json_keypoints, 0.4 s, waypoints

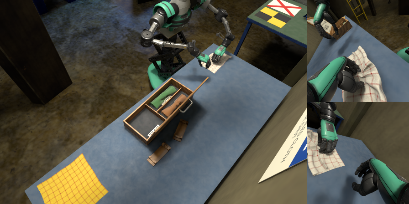R 522 -200 934, 15 10 -98, 80 57 18, 23, tips 15 28 124, 21 66 125, 4 66 125, -13 66 121, -27 68 109. L 491 32 837, -3 0 -100, -4 100 0, 33, tips 14 -24 126, 21 -69 127, 3 -74 126, -14 -79 125, -32 -78 112. Base. Camera 1051 -1309 2069, -40 41 -82, 69 72 2
{"right": {"points": [504.5, -212.7, 1052.4, 505.1, -212.6, 930.5, 539.7, -188.1, 938.3], "thumb": [14.8, 27.6, 124.0], "index": [20.9, 65.6, 125.4], "middle": [4.2, 65.9, 125.0], "ring": [-12.7, 65.9, 121.5], "little": [-27.4, 68.0, 109.3]}, "left": {"points": [495.2, 32.2, 956.8, 490.3, 58.2, 836.8, 492.2, 5.2, 836.9], "thumb": [14.5, -23.8, 126.0], "index": [21.5, -69.5, 127.2], "middle": [3.3, -74.2, 126.3], "ring": [-14.3, -78.8, 125.1], "little": [-31.7, -77.9, 111.8]}, "base": [0.0, 0.0, 0.000]}

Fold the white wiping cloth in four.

{"right": {"points": [506.0, -212.8, 1051.1, 506.3, -212.7, 929.1, 541.1, -188.0, 936.9], "thumb": [14.5, 26.9, 124.4], "index": [20.9, 65.3, 125.9], "middle": [4.2, 65.5, 124.9], "ring": [-12.7, 66.0, 121.5], "little": [-27.4, 68.1, 109.3]}, "left": {"points": [495.6, 32.7, 949.9, 489.3, 89.3, 829.4, 493.6, -26.6, 830.6], "thumb": [16.8, 11.0, 122.3], "index": [20.1, -105.4, 122.9], "middle": [5.2, -109.6, 121.5], "ring": [-12.5, -97.9, 120.9], "little": [-27.3, -98.1, 105.4]}, "base": [0.0, 0.2, 0.000]}
